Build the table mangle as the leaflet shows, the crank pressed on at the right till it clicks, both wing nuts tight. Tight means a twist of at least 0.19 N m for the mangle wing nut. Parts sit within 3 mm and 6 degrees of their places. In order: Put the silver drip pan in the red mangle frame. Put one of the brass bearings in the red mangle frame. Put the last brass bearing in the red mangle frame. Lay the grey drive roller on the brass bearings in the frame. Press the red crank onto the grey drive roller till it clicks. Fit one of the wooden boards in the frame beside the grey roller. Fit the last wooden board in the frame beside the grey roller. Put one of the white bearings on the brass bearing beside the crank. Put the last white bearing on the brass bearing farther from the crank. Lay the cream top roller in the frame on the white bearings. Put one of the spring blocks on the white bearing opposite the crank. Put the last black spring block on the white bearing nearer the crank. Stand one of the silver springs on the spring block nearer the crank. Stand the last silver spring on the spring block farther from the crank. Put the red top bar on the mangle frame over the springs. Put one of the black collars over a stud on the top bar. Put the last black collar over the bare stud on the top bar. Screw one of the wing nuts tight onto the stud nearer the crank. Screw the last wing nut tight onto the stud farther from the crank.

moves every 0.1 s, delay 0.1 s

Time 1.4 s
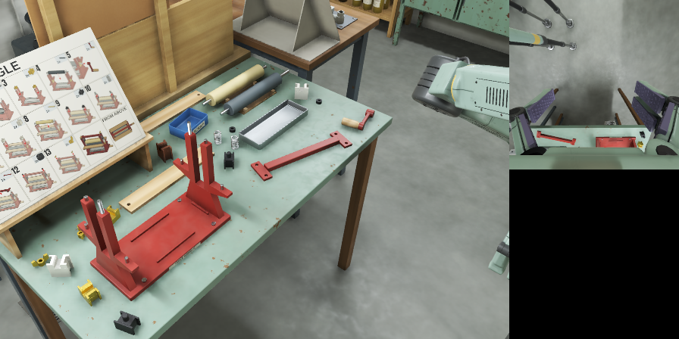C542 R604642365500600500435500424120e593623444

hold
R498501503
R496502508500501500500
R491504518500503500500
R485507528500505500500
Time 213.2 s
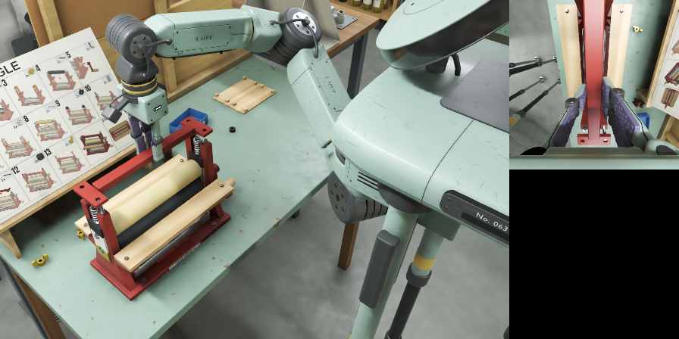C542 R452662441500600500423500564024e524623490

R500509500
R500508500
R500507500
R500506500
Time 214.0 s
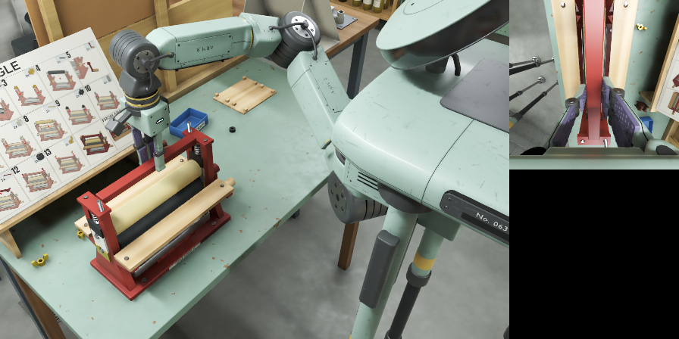C542 R452668441500600500423500564024e524626492

R500501500500500500510
R500501500500500500509
hold
hold
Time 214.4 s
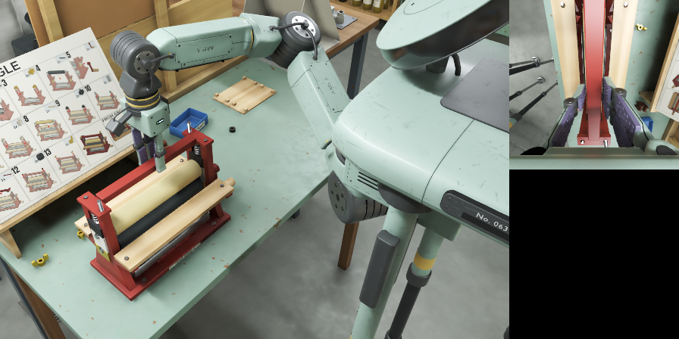C542 R452668441500600500423500564033e524626492

hold
hold
R500494500
R500486500500500500511
R500476501
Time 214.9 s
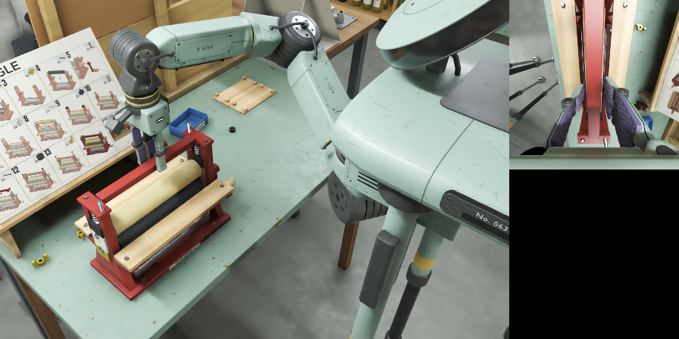C542 R452666441500600500423500564033e524625491

R499469503
R497474510
R494483519
R490497531
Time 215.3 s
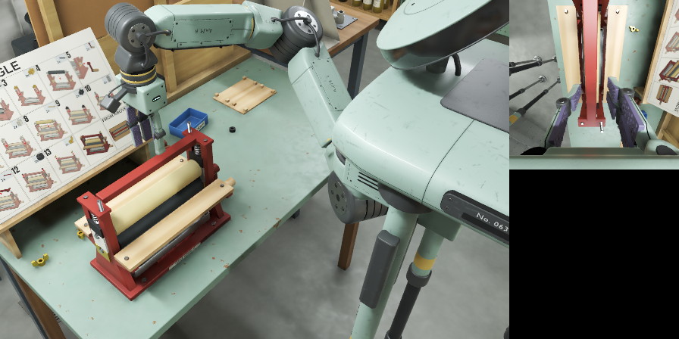C542 R450655445500600500423500564044e525621489

R488507540
R486512546
R487514549
R492516547
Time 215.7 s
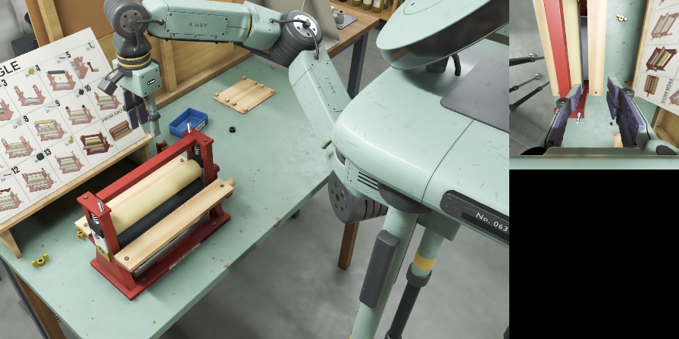C542 R445659463500600499423501564044e525626493

R498519546
R506522544
R514525541
R520528539
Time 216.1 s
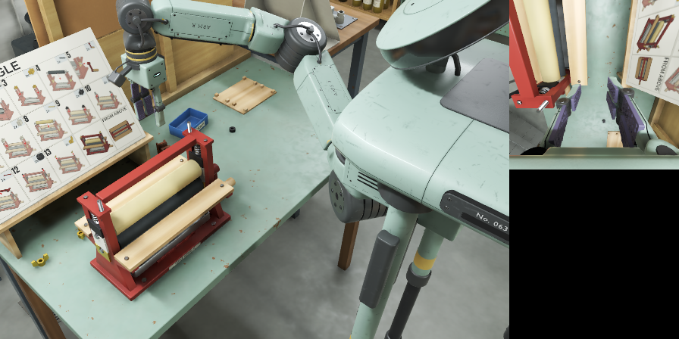C542 R446668482500600499423501564044e531633498

R523530538
R524530538
R523530537
R523530537
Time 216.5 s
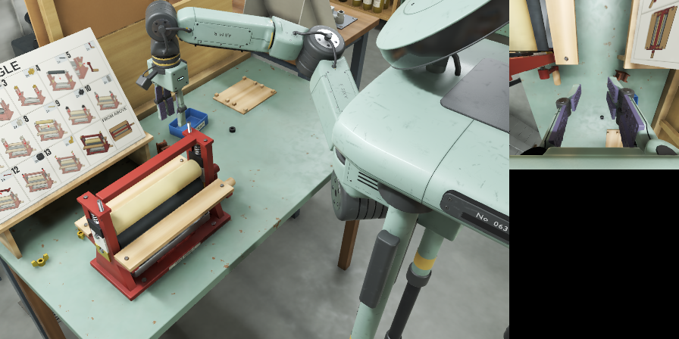C542 R456681498500600499423500564044e544641504

R523529537
R523529537
R524530538
R524530538
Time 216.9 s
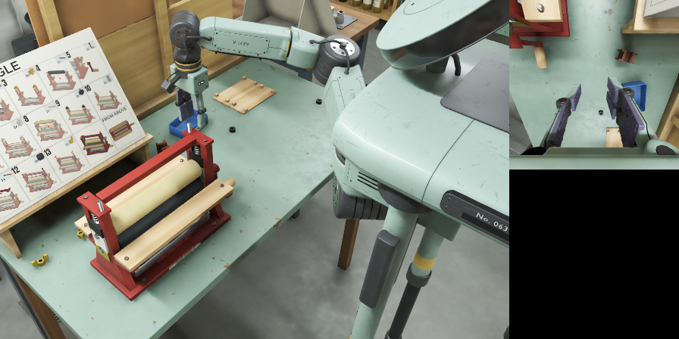C542 R466694515500600499423500564044e554649507

R523529537501499500500
R523529537
R523530538
R523529537
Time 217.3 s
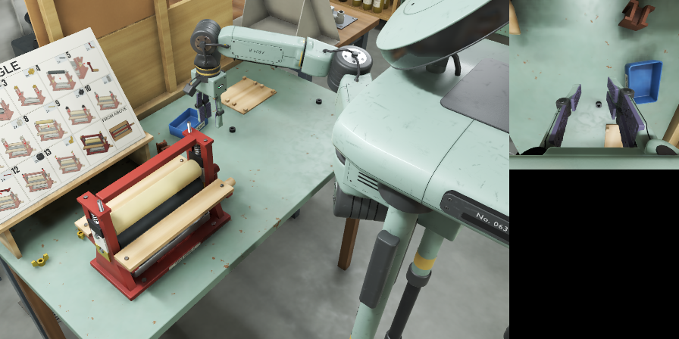C542 R475706531500600500423500564044e562656508

R523529537
R520526533
R517522527
R512515519
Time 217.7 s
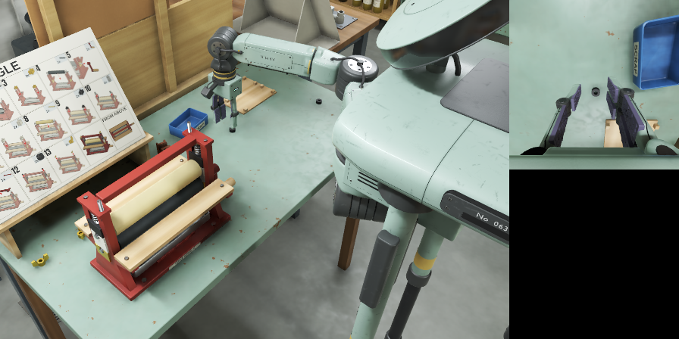C542 R483718545500600500423500564044e566661509

R508509512
R503504506
hold
hold
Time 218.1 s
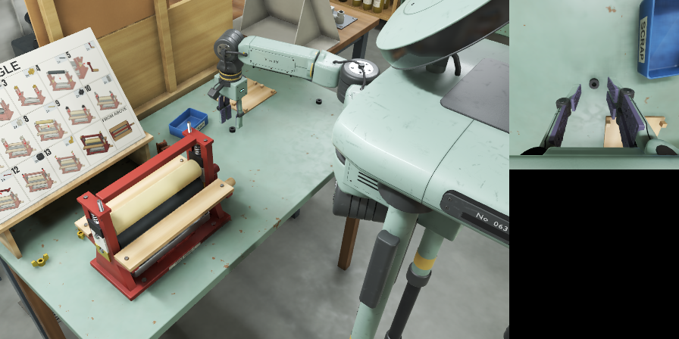C542 R485720548500600500423500564044e567663509

hold
R500504500
R500508499
R500513499
R499514499
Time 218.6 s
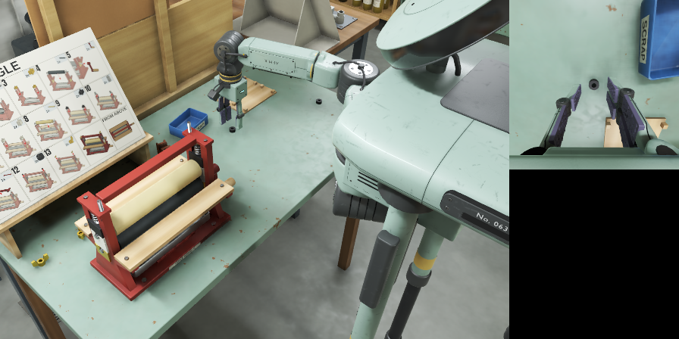C542 R485722548500600500423500564044e567664509

R499512499
R499507500
hold
hold
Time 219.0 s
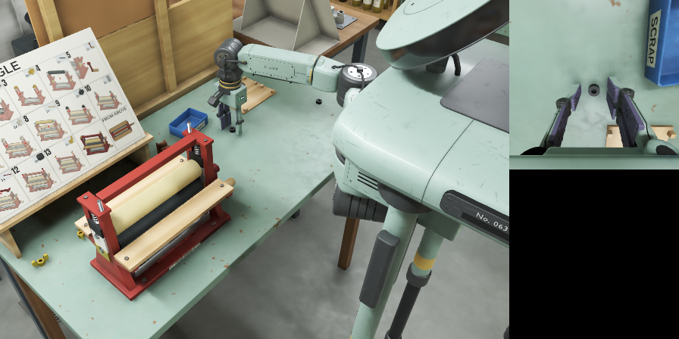C542 R485727548500600500423500564044e567666509

R501500500500500499460
R501500500500500499460
R500500500500500500460
R500500500500500500464
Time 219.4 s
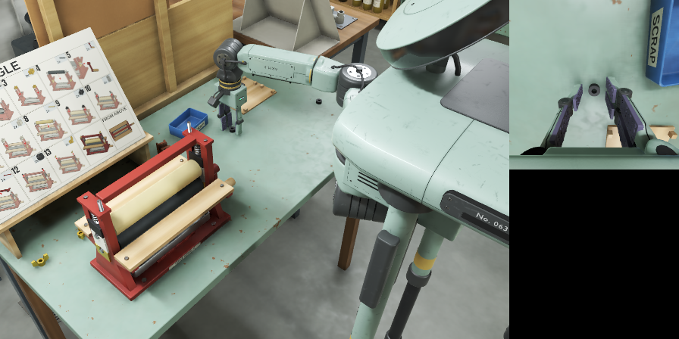C542 R485727548501600500423500564032e567666509

hold
hold
hold
hold
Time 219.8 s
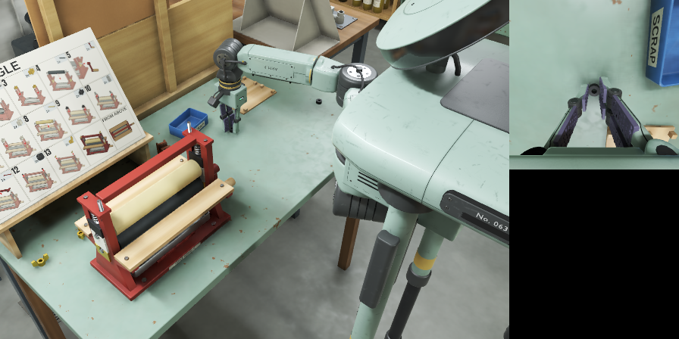C542 R485727548501600500423500564017e567666509

hold
hold
R500492500
R499483499
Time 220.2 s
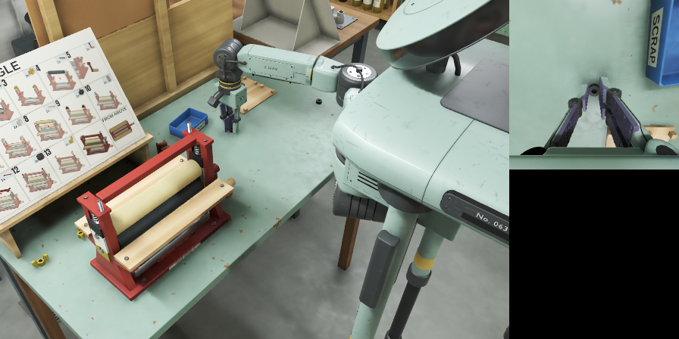C542 R485727548501600500423501564017e567665509

R498476494
R497474488
R495473480
R493472471
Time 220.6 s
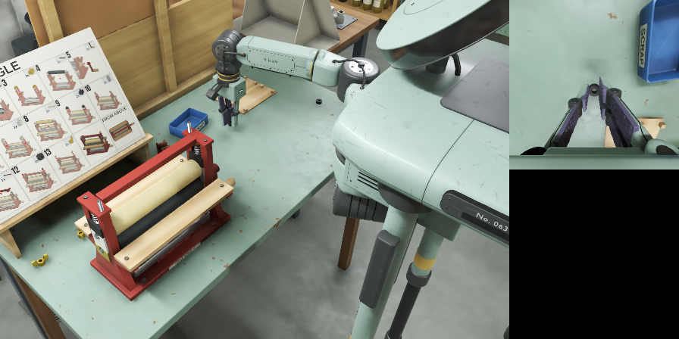C542 R485716545501600501423500564017e567659509

R491470465
R490467463
R490466462
R490465460
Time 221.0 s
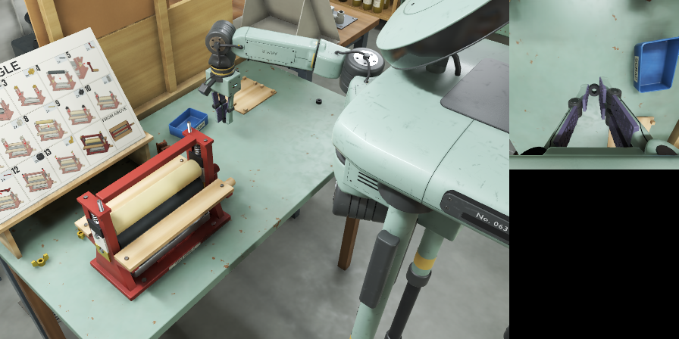C542 R481703530501600501423500564017e568652507

R490466461
R489465460
R489465460
R490466461
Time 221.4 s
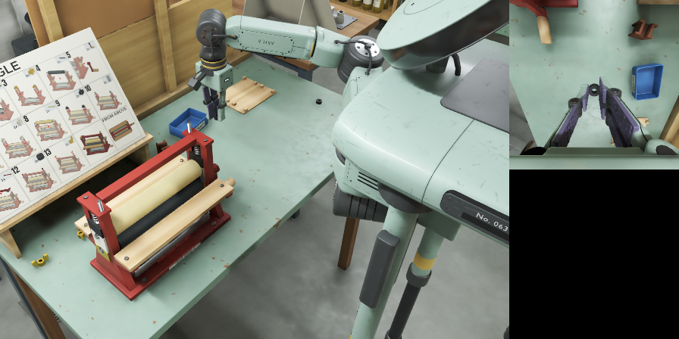C542 R477688513501600501423500564017e565643506

R490466461
R490465461
R490466461
R490466461
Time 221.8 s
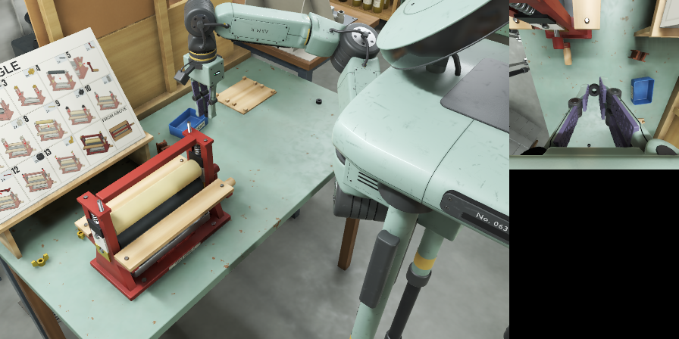C542 R473674496501600501423500564017e559634503

R490466461
R490466461
R490468464
R491472467
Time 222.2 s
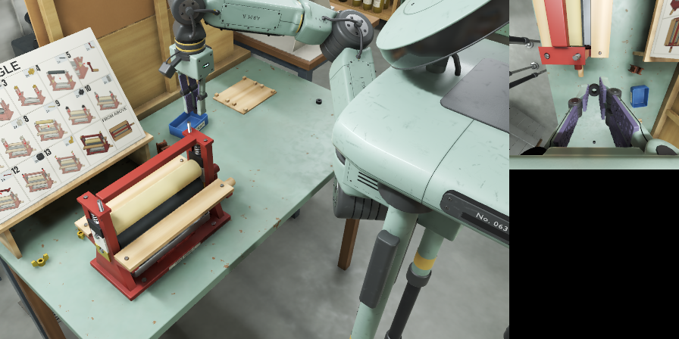C542 R469659479501600501423500564017e551625498

R493482473
R495495481499500500500
R498509491
R499516497
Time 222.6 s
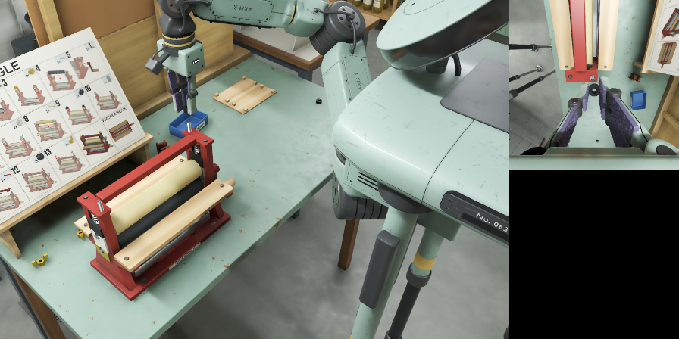C542 R467653469501600500423501564017e547622496

R500513500
hold
hold
hold
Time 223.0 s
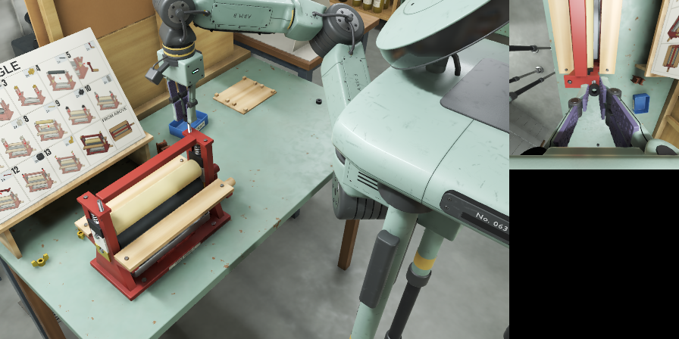C542 R467658469501600500423501564017e548623497

R500502501
R501503501
R501505500
R501507500
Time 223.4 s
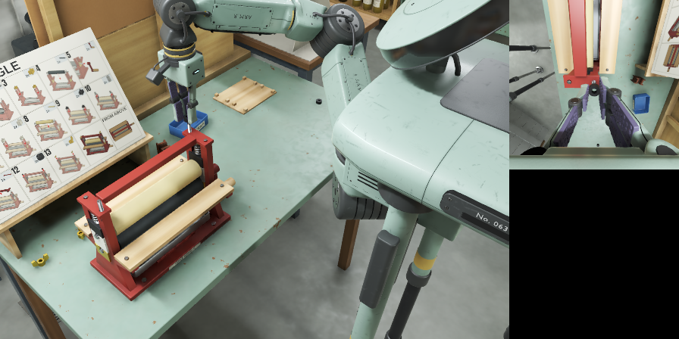C542 R467659469501600500423501564017e548624497

R500508500
R500509500
R500511500
R500512500
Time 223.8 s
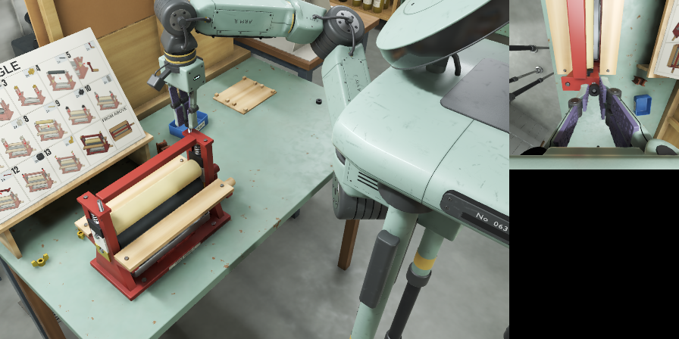C542 R467663469501600500423501564017e549625498

R500510500
R500507500
hold
hold
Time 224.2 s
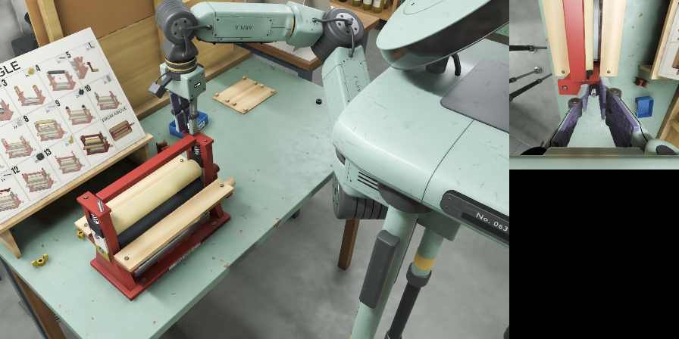C542 R467666469501600500423501564017e549627499

R500500500
hold
R500500500500500500513
hold
hold
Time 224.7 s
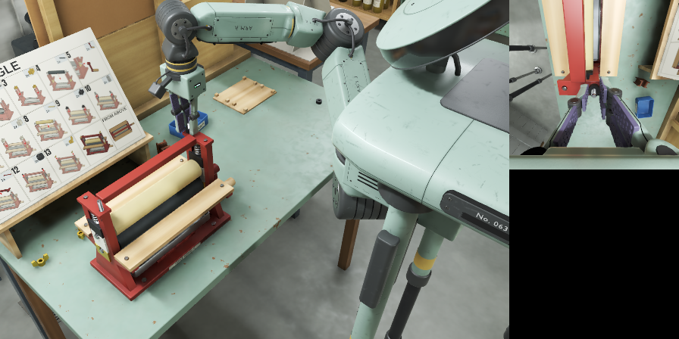C542 R467666469501600500423501564024e549627499

hold
hold
hold
R500492500
R501484501500500500514
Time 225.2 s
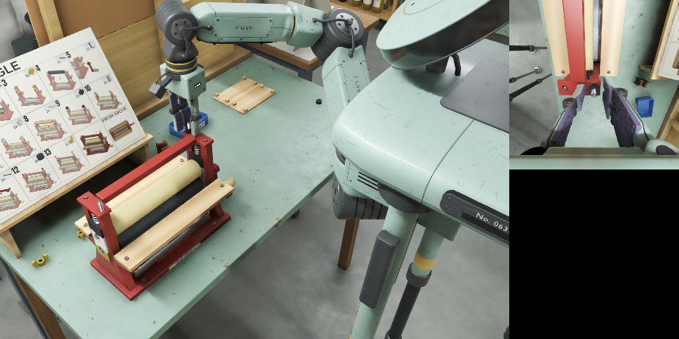C542 R467665469501600500423501564030e549626499

R505484506500499500500
R510491513500498500500
R517502523500497500500
R523511531500496500500
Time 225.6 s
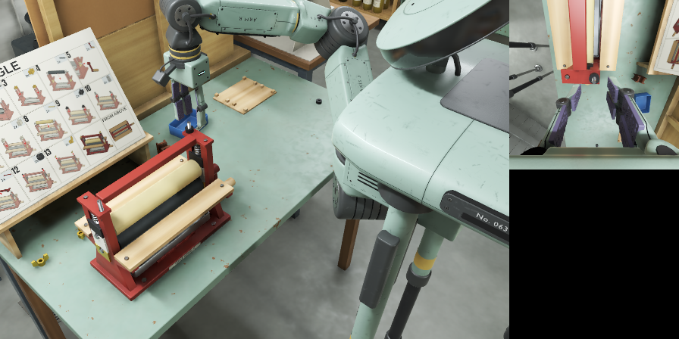C542 R471661474501600500421501562044e553627499

R528517536500496500500
R531518539500495500500
R532519541501495500500
R531519541501495500500e539509498
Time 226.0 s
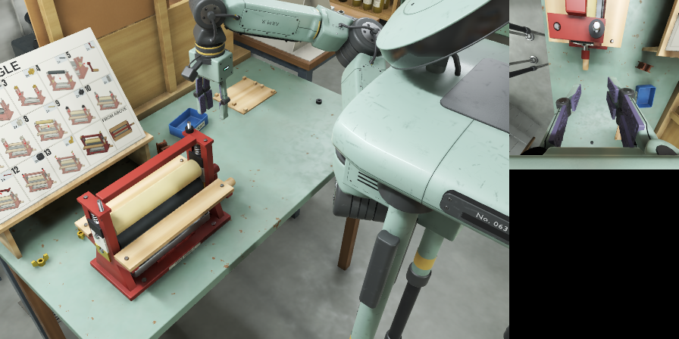C542 R483669491500600500417500556044e568636503

R531519541500495499500e537505495
R532518540500495499500e533508495
R531519540500495500500e532504492
R531518540501495500500e530505492
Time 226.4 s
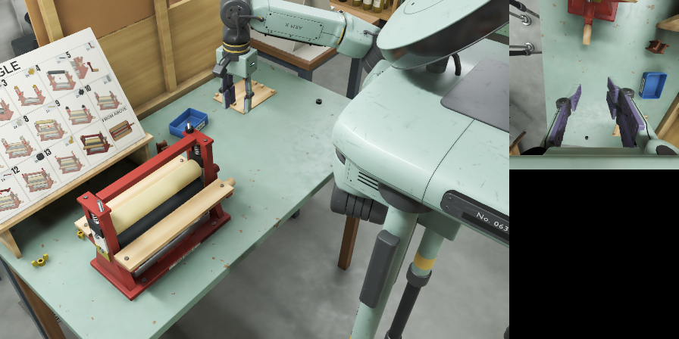C542 R496677508500600499413501550044e583639501

R532518542501495500500e526510494
R531519541501494500500e523513495
R531519541500494500500e521503492
R531518540501495500500e518501492
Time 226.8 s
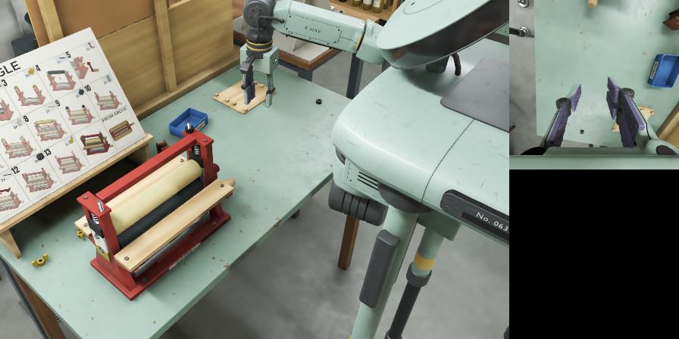C542 R509685526500600499409500542044e593642498

R532518541501495500500
R531519541501495500500
R531519541500495500500
R531518540501495500500
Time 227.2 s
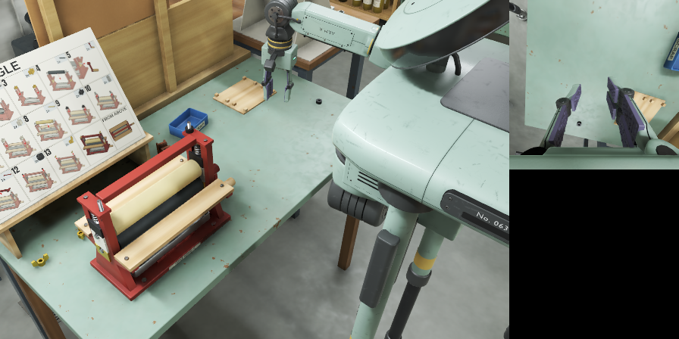C542 R522693544500600499406500535044e598647497

R531519540501495499500
R530518540501495499500
R530518540501495500500
R531518541501495500500
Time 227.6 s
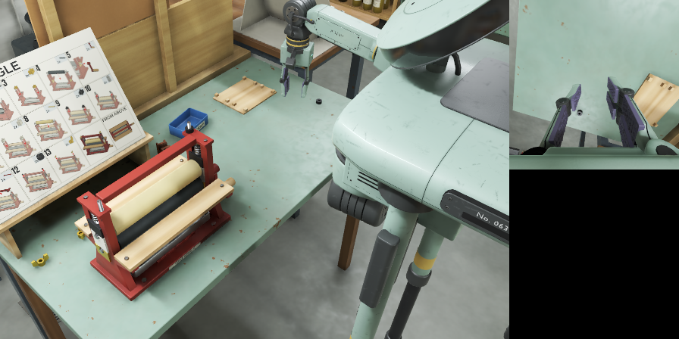C542 R536700561500600500404500528044e599652498

R530519540501495500500
R529519540501495500500
R529518539501495500500
R526517536501495500500
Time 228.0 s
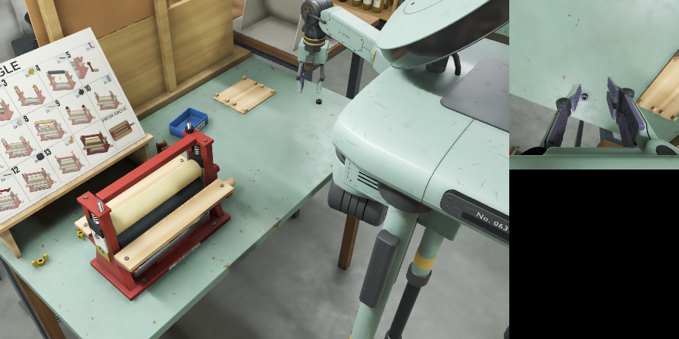C542 R548708578499600499402500521044e594657501

R521517529501496499500
R514519520
R506521511501499500500
R501521505
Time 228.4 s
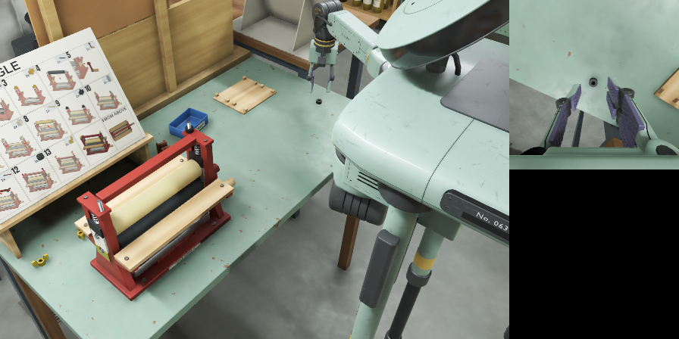C542 R555717587500600499401500517044e589661504

R499513502
R499505500
hold
hold
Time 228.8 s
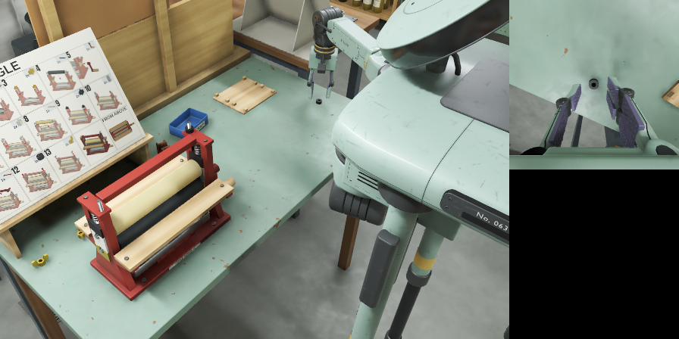C542 R555720588500600500401500517044e589663504

R500504500
R500509500
R500513500
R500514500
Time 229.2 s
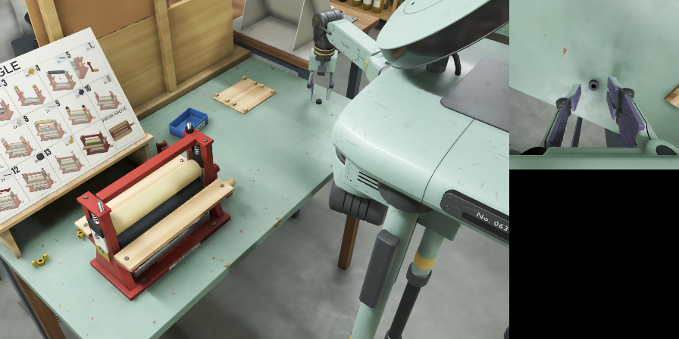C542 R555723588500600500401500517044e589664504

R500512500
R500507500
R500503500
hold
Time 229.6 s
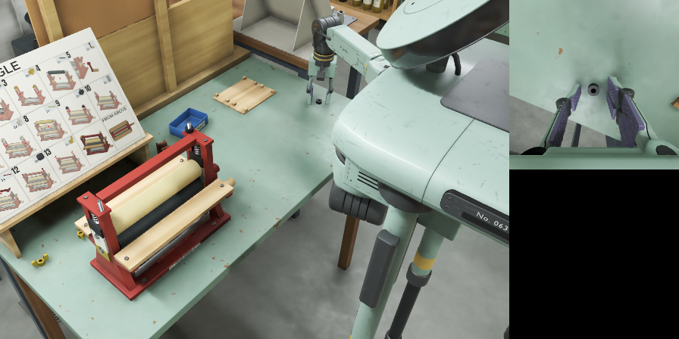C542 R555727588500600500401500517044e589666504

R501500500
R501499500500500500460
R500499500500500500460
R500500500500500500460
R500500500500500500460
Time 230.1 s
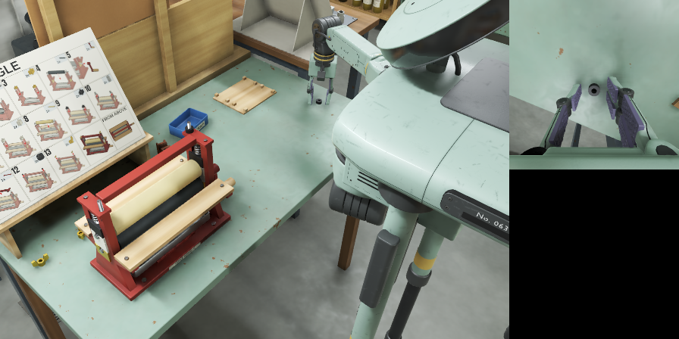C542 R555727588500600500401500517038e589666504

hold
hold
hold
hold
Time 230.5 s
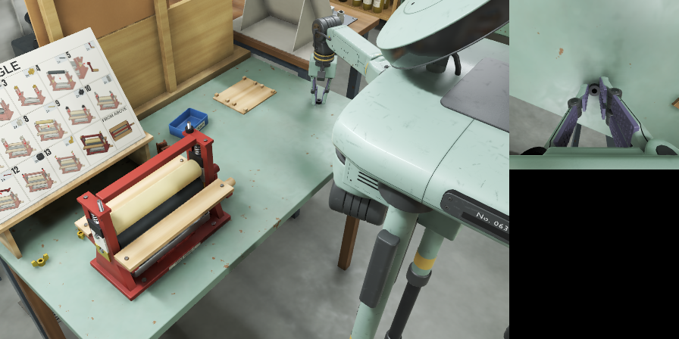C542 R555727588500600500401500517018e589666504

hold
hold
hold
hold
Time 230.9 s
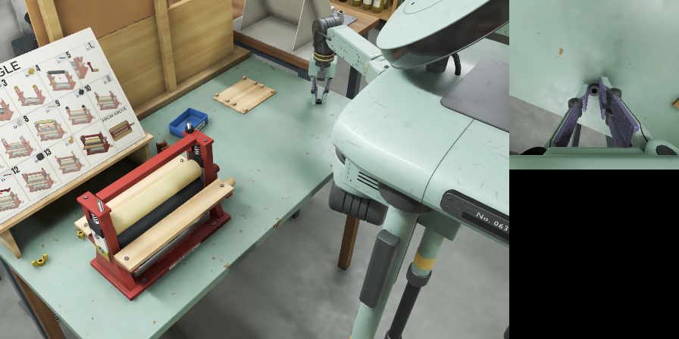C542 R555727588500600500401500517017e589666504

R500491500
R499482499
R497478493
R493478485500499500500
R489477475500498500500
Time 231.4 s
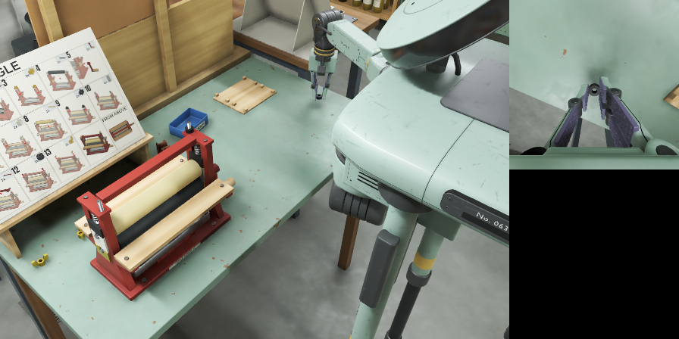C542 R554720586500600500401500517017e592662502

R484478467500497500500
R482477460499497500500
R480476457499497500500
R479475456499497500500
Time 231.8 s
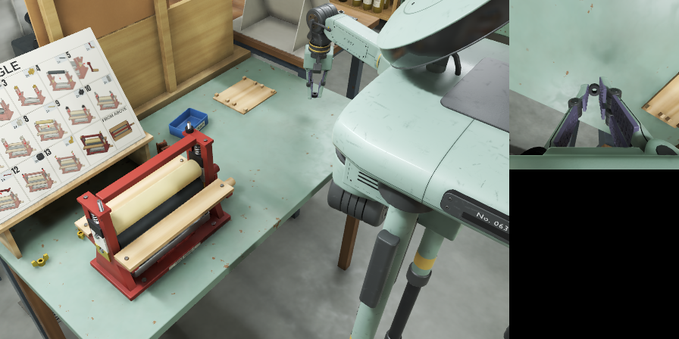C542 R548710571500600501401500513017e602656497

R479475455499497501500
R479475455498497501500
R479475455498496500500
R479475455499496500500
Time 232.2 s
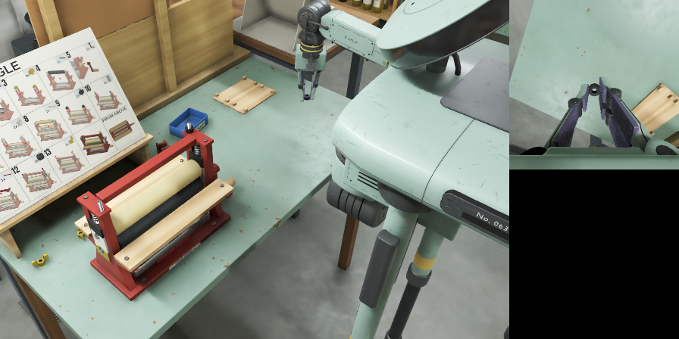C542 R539699552500600502400500508017e608650493

R479475456499497500500
R478474455498497501500
R479474455498497500500
R479475455499496500500
